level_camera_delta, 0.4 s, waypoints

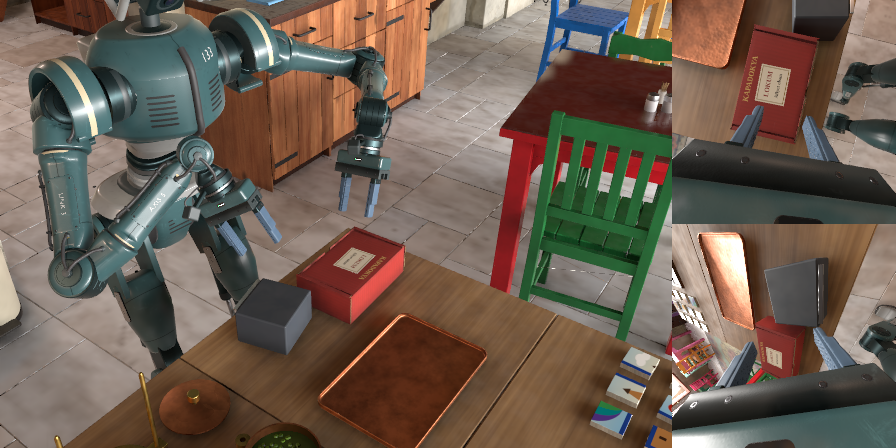R -152 757 1066, 51 85 -14, -81 53 26, 80. L 43 788 1235, -16 89 -43, -83 12 55, 56. Base. Camera 942, 0 56 83, 100 0 0

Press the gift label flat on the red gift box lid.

R480483487500500500500 L490466569500500500524 B500500500
